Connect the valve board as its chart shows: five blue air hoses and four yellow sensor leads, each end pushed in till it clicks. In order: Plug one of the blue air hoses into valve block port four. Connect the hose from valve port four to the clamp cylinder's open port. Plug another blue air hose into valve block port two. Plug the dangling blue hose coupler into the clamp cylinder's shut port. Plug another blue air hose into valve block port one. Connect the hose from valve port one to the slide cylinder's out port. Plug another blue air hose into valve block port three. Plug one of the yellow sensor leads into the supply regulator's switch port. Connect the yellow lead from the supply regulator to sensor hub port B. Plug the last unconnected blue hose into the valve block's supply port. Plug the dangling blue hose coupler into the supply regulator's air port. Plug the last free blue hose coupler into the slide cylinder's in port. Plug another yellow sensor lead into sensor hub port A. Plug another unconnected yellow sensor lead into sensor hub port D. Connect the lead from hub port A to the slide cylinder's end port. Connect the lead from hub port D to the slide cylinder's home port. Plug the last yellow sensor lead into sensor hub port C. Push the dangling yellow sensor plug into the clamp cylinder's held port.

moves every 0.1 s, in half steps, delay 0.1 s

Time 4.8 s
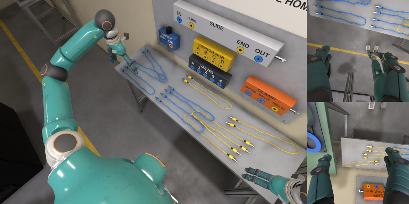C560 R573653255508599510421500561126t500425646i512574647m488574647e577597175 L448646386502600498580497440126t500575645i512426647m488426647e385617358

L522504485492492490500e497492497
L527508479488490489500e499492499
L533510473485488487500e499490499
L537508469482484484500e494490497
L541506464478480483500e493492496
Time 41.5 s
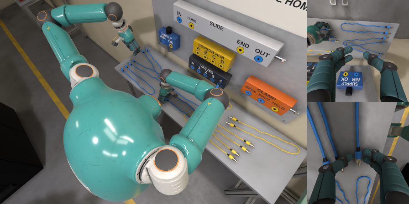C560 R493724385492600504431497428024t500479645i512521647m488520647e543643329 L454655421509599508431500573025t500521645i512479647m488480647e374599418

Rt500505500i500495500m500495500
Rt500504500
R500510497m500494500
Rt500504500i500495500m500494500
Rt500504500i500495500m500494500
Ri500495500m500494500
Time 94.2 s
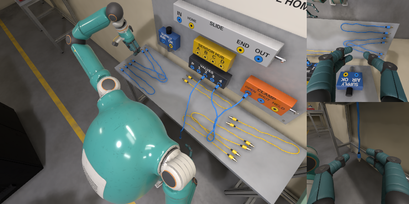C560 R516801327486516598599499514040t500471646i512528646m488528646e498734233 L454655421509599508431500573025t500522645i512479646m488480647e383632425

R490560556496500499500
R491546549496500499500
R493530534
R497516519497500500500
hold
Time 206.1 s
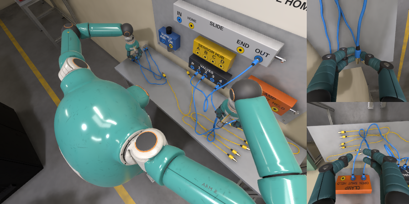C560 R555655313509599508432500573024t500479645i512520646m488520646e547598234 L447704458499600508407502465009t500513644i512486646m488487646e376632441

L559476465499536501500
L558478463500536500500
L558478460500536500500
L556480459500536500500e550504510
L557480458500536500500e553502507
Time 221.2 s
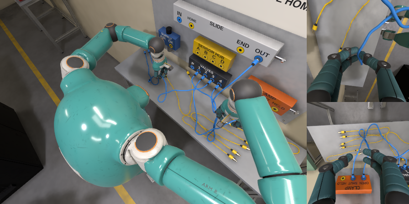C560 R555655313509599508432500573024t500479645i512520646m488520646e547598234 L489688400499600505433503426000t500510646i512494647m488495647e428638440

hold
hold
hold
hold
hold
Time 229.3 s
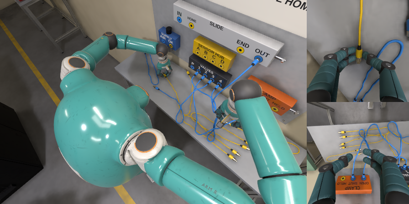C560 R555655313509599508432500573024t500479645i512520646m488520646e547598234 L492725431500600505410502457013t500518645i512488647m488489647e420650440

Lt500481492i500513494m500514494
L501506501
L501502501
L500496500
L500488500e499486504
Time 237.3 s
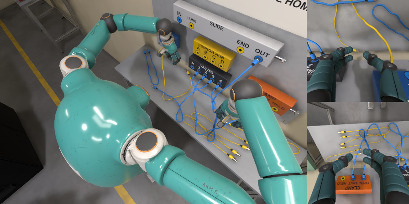C560 R555655313509599508432500573024t500479645i512520646m488520646e547598234 L507682419516598507440504580024t500521645i512480647m488480647e428627442

L539582478506524470500
L547580484506524470500
L555576490503524470500
L562572497503522470500
L564566501502520472500
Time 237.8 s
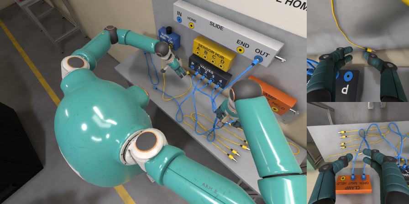C560 R555655313509599508432500573024t500479645i512520646m488520646e547598234 L519704413543590505461514591025t500521645i512479647m488479647e426643440

L559560500502518474500
L545546501501512482500
L533532503501506490500
L519518503
L507508501
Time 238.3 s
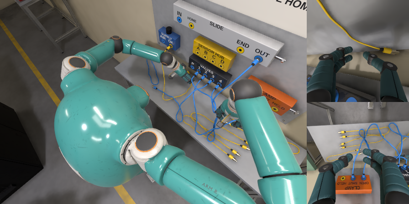C560 R555655313509599508432500573024t500479645i512520646m488520646e547598234 L533717413559581498477519595025t500521645i512479647m488479647e429655435

L501502501500500500500
hold
hold
L513506504
L524512509
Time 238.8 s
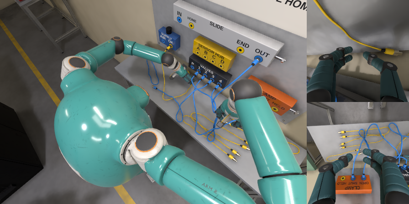C560 R555655313509599508432500573024t500479645i512520646m488520646e547598234 L535719413559580498477519596025t500521645i512479647m488479647e430655434

L523522507
L513526504
L504524501
L499518501
L489510503500494503500e497498500
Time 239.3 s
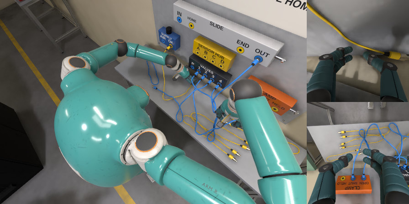C560 R555655313509599508432500573024t500479645i512520646m488520646e547598234 L538725414559580498478519596025t500521645i512479647m488479647e433658432

L479504505500486506500
L472502507500480508500
L468502506501476511500t500502501
L462502503499472513500
L460502502498470514500
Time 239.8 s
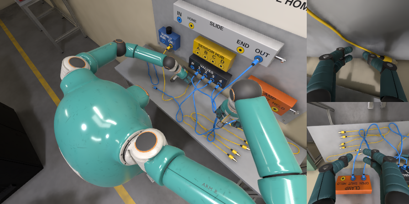C560 R555655313509599508432500573024t500479645i512520646m488520646e547598234 L531725416552585509459516590024t500520645i512479647m488479647e431658433

L466502499496474513500t500503501
L474502496496480510500
L477502493496482510500
L477502493498482511500
L480504492495482512500
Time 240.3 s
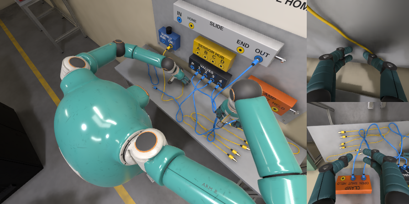C560 R555655313509599508432500573024t500479645i512520646m488520646e547598234 L523725415541590516441513579024t500521645i512479647m488479647e431659432

L483502492495480512500
L483502489495480512500t500503501
L481502488493480510500
L478502485491476513500
L475504483489472515500t500502500
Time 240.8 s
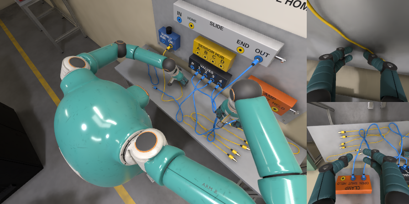C560 R555655313509599508432500573024t500479645i512520646m488520646e547598234 L518725412528594518425510566025t500522646i512479647m488479647e433659431

L478504483491474513500
L482504484491480510500
L488502489493488507500
L494502495496494504500
hold
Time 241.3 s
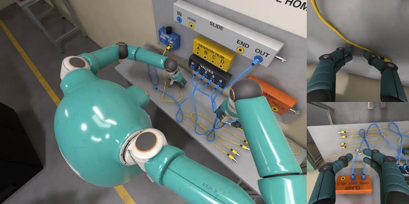C560 R555655313509599508432500573024t500479645i512520646m488520646e547598234 L514725409517597516416506553026t500522645i512479647m488479647e435660429

L499502499500498500500t500501501
hold
hold
L506502503
L512500505t500501500
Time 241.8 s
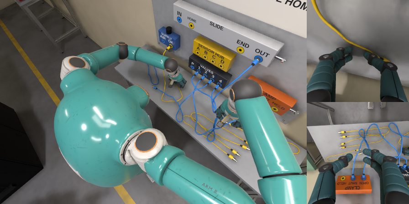C560 R555655313509599508432500573024t500479645i512520646m488520646e547597234 L514725409517597516415506552026t500522646i512480647m488479647e436660429

L519500509t500500501
L523498510t500499500
L520498508
L513498506
L507498504
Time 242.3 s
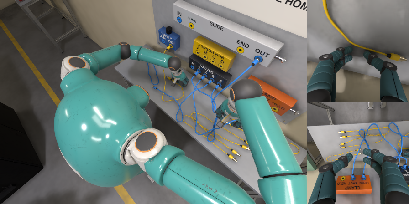C560 R555655313509599508432500573024t500479645i512520646m488520646e547598234 L519724411517597516415506552025t500522646i512480647m488479647e439660428

L506498503
hold
hold
hold
L506500503
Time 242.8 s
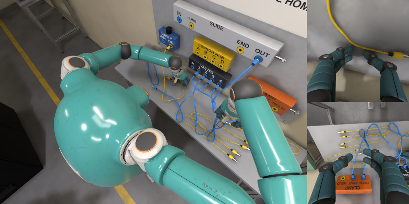C560 R555655313509599508432500573024t500479645i512520646m488520646e547597234 L519724412517597516415506552025t500522646i512480647m488479647e439659428

L513498506
L515486511499494501500
L513476512499486501500
L506474511499474501500
L496478507496468502500
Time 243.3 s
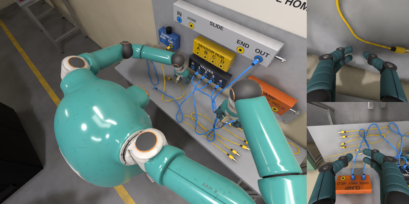C560 R555655313509599508432500573024t500479645i512520646m488520646e547597234 L522721414515597517411506546025t500522646i512480647m488479647e442658427

L490482508496464502500e503492503
L486486509496464502500
L485490511496464502500
L482492511496464502500
L481496512496464502500
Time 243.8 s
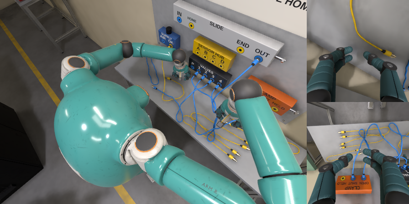C560 R555655313509599508432500573024t500479645i512520646m488520646e547598234 L519716417508598517401506511025t500522646i512480647m488479647e442657427

L481498512496464502500
L482500514496464502500
L482500514496464502500
L481500512496464502500
L481498512496464499500
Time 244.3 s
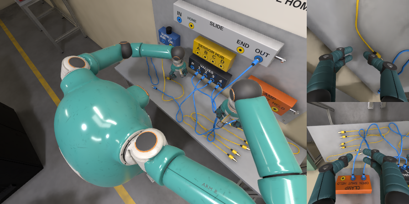C560 R555655313509599508432500573024t500479645i512520646m488520646e547598234 L514716420501599514403504477025t500522646i512480647m488479647e440659428

L481500512496464499500
L481500512496466499500
L481500512496466499500
L481498512496464499500
L481498512496464499500
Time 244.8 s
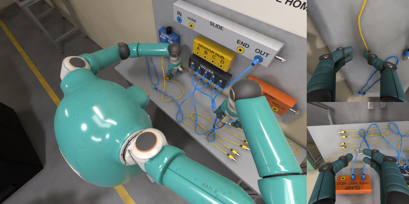C560 R555655313509599508432500573024t500479645i512520646m488520646e547598234 L508716423498599510416504446025t500522646i512480647m488479647e436661429

L478500512497466500500
L477500514497474500500e479500511
L475500515499484499500
L482500511499492499500
hold
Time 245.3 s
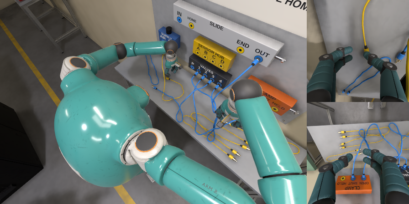C560 R555655313509599508432500573024t500479645i512520646m488520646e547598234 L502716427497600507429503429025t500522646i512480647m488479647e430662431

L499498501
hold
hold
hold
hold
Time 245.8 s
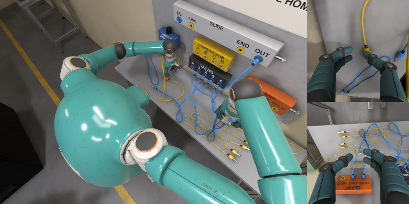C560 R555655313509599508432500573024t500479645i512520646m488520646e547598234 L502715427497600507429503429025t500522646i512480647m488479647e430662431

hold
hold
hold
hold
hold
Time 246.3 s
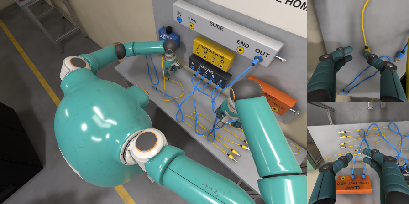C560 R555655313509599508432500573024t500479645i512520646m488520646e547598234 L502715427497600507429503429025t500522646i512480647m488479647e430662431

hold
hold
hold
hold
hold
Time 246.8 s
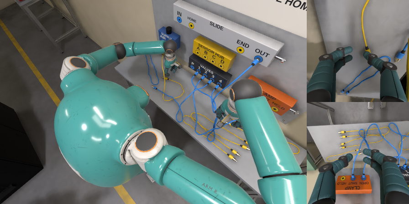C560 R555655313509599508432500573024t500479645i512520646m488520646e547598234 L502715427497600507429503429025t500522646i512480647m488479647e430662431

hold
hold
hold
hold
hold
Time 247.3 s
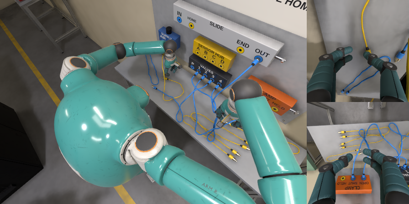C560 R555655313509599508432500573024t500479645i512520646m488520646e547598234 L502715427497600507429503429025t500522646i512480647m488479647e430662431

hold
hold
hold
hold
hold
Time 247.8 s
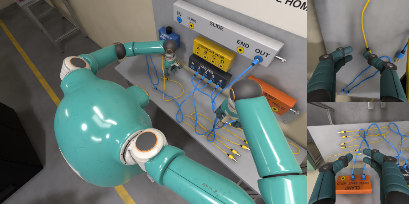C560 R555655313509599508432500573024t500479645i512520646m488520646e547598234 L502715427497600507429503429025t500522646i512480647m488479647e430662431

hold
hold
hold
hold
hold
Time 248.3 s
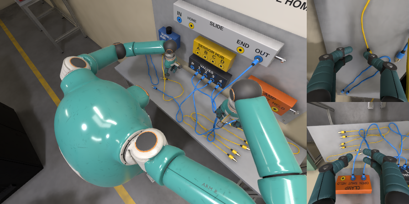C560 R555655313509599508432500573024t500479645i512520646m488520646e547598234 L502715427497600507429503429025t500522646i512480647m488479647e430662431

hold
hold
hold
hold
hold
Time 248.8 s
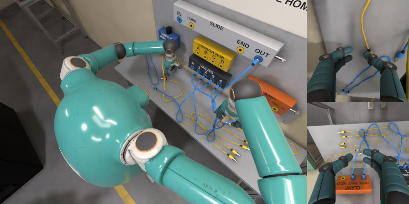C560 R555655313509599508432500573024t500479645i512520646m488520646e547598234 L502715427497600507429503429025t500522646i512480647m488479647e430662431

hold
hold
hold
hold
hold
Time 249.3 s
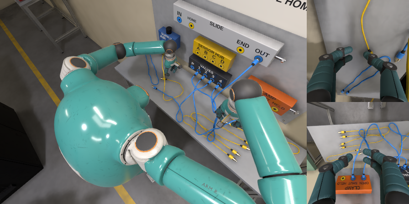C560 R555655313509599508432500573024t500479645i512520646m488520646e547598234 L502715427497600507429503429025t500522646i512480647m488479647e430662431

hold
hold
hold
hold
hold
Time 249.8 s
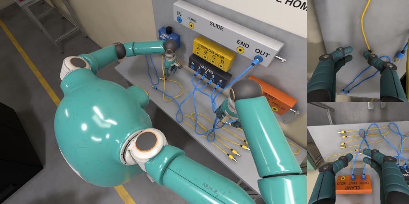C560 R555655313509599508432500573024t500479645i512520646m488520646e547598234 L502715427497600507429503429025t500522646i512480647m488479647e430662431

hold
hold
hold
hold
hold
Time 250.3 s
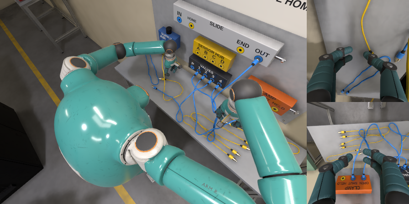C560 R555655313509599508432500573024t500479645i512520646m488520646e547598234 L502715427497600507429503429025t500522646i512480647m488479647e430662431

hold
hold
hold
hold
hold
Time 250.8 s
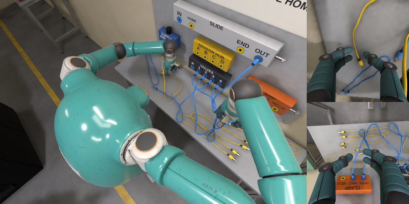C560 R555655313509599508432500573024t500479645i512520646m488520646e547598234 L502715427497600507429503429025t500522646i512480647m488479647e430662431

hold
hold
hold
L503510508499496499500
L508520515497494497500
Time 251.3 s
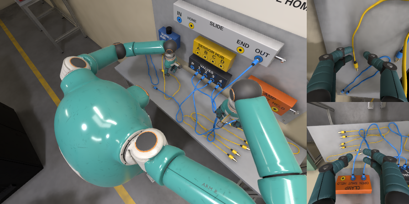C560 R555655313509599508432500573024t500479645i512520646m488520646e547598234 L503716428497600507430503429025t500522646i512480647m488479647e430662431

L508524518496496496500
L506524514498498496500
L503526508500498497500
L502528504
L500524503
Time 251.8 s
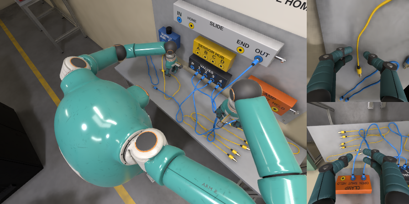C560 R555655313509599508432500573024t500479645i512520646m488520646e547598234 L504723431499600505432503427025t500522646i512480647m488479647e430665430

L500520500t500494500i500505500m500505500
Li500506500
L503504497500502500500t500494500i500506500m500505500
L511498485500508500500t500494500i500506500m500506500
L523488469500516500500t500494500i500506500m500505500
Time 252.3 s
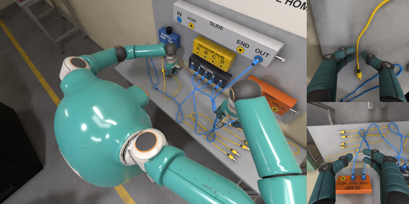C560 R555655313509599508432500573024t500479645i512520646m488520646e547598234 L505725429500600504430503429013t500515646i512486647m488485647e430665429

L532486459500524500500t500494500i500506500m500505500
L533492455500526500500t500494500i500506500m500506500
L533500452500526500500t500494500i500506500m500506500
L533502455500526500500i500505500m500506500
L529506462500522500500t500497499i500503499m500502499
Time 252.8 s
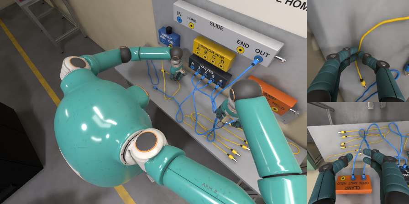C560 R555655313509599508432500573024t500479645i512520646m488520646e547598234 L513724417500600504415503447000t500507646i512494647m488493647e439665425

L524506468500518500500t500493497i500506498m500505498
L515504481500510500500t500489495i500509496m500508497
L505504491500504500500t500487494i500511495m500510496
hold
Lt500489494
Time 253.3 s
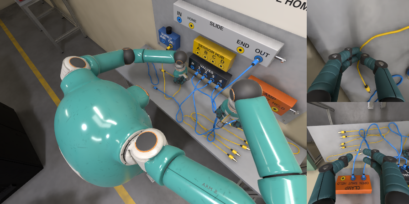C560 R555655313509599508432500573024t500479645i512520646m488520646e547598234 L517725412501600504411503454000t500503644i512497646m488496646e443665422

hold
hold
hold
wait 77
L492484509504494501500t500491495i500509496m500507496
L482468519509488505500t500499498i500501498m500500498
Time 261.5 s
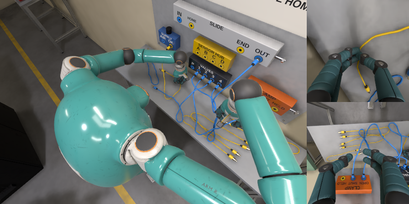C560 R555655313509599508432500573024t500479645i512520646m488520646e547598234 L517724413501600505411503454000t500502644i512497646m488496646e442665423

L472470531515482508500t500512501i500489500m500489501
L461482540519476512500t500518501i500483500m500484501
L454492545519472515500t500517502
L455496546516472515500i500490501e492486512
L455500546516474515500m500496500
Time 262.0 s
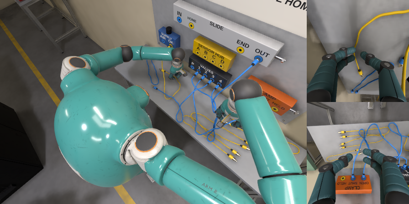C560 R555655313509599508432500573024t500479645i512520646m488520646e547598234 L507719423489598518422503437019t500519645i512482646m488482646e440662426

L455498546518474516500e498480511
L454500545516474518500e501470517
L458498546515476516500e504462520
L464500540509482511500e497466519
L473498530503492506500e489472517
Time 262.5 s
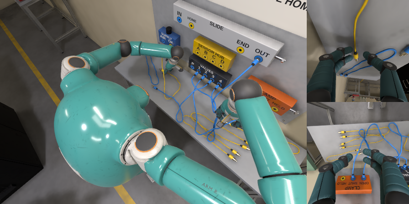C560 R555655313509599508432500573024t500479645i512520646m488520646e547598234 L495718436470591528438504421024t500521646i512480647m488480646e439654431

L484498518e491482513
L492502506
hold
hold
hold
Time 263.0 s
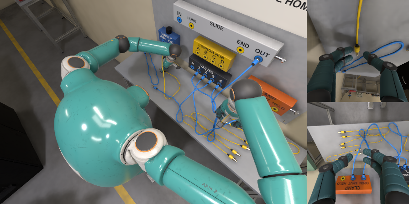C560 R555655313509599508432500573024t500479645i512520646m488520646e547598234 L492718439468591528440503420024t500521646i512480647m488480646e437652433

L493512507500498500500
L487522515500496500500
L485528516500496500500
L491526510
L496518504500498500500
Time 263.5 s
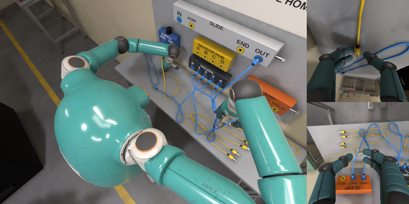C560 R555655313509599508432500573024t500479645i512520646m488520646e547598234 L489723442467591527442503419024t500521646i512480647m488480646e436653433

L499510501
hold
hold
Lt500495499i500503500m500504500
Lt500494499i500504500
Lt500494500m500504500
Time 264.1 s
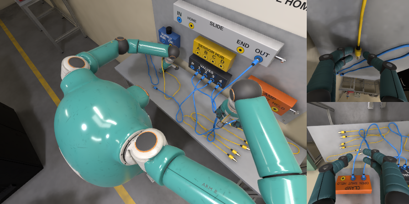C560 R555655313509599508432500573024t500479645i512520646m488520646e547598234 L489724442468591527442504418019t500518645i512481646m488482646e435654432

Lt500496500i500504500m500504500
Lt500496500i500504500m500504500
Lt500495500i500504500m500504500
Li500505500m500504500
Lt500501500i500500501m500504500
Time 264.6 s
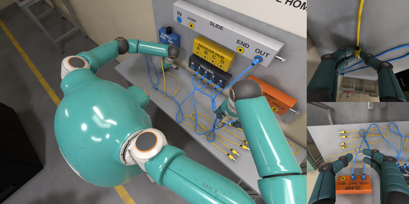C560 R555655313509599508432500573024t500479645i512520646m488520646e547598234 L489724442468591527442504418010t500513646i512483647m488487646e435654432

Li500500499m500504500
Lm500505500
Lm500502500
Lt500496499i500504500m500502499
L500502497t500493498i500505500m500502499
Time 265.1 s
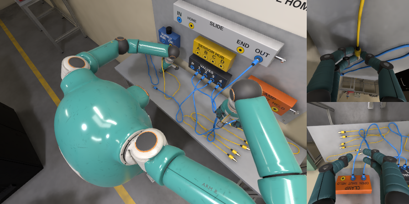C560 R555655313509599508432500573024t500479645i512520646m488520646e547598234 L489724442468591527442504418010t500514645i512483646m488491647e435654432

L505502491497504497500
L512502484495506493500m500504498
L520502478492510490500i500505498
L526502475490512488500
L530502470487512485500
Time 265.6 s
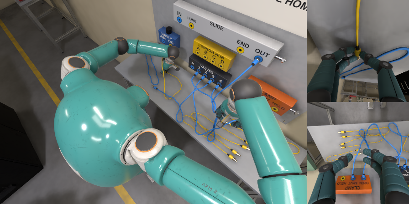C560 R555655313509599508432500573024t500479645i512520646m488520646e547598234 L493724438475594524437504422007t500512645i512485647m488490646e435655433

L531504469485514484500m500505498
L532504467485516484500
L532506467484514485500
L531508469485514487500
L530508470487512488500i500504499m500503500
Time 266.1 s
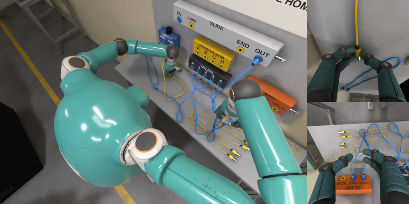C560 R555655313509599508432500573024t500479645i512520646m488520646e547598234 L501724430490599514429503430007t500512645i512485646m488491645e434656432

L524508473488510489500
L518510481491508492500
L511510488494506495500
L505510491494502497500
hold
